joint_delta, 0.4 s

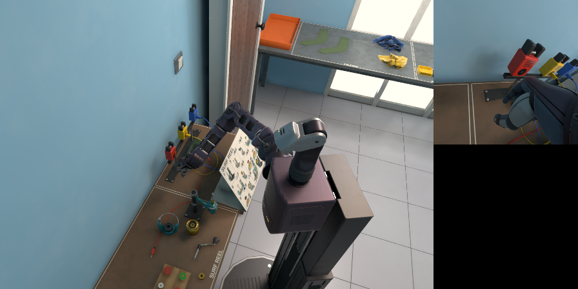R joints 46 73 -89 99 25 -58 132, 410 -430 133, 17 13 -98, 36 -93 -6, 14, tips 13 21 104, 13 58 105, 5 36 62, -8 34 56, -18 33 50. Torso joints 851. Base. Camera 354 502 1373, -8 -66 -74, -99 10 2

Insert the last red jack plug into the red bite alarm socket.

R501500501502500497500499t500499500i500500500m500500500r500500499l500500500 B536568501
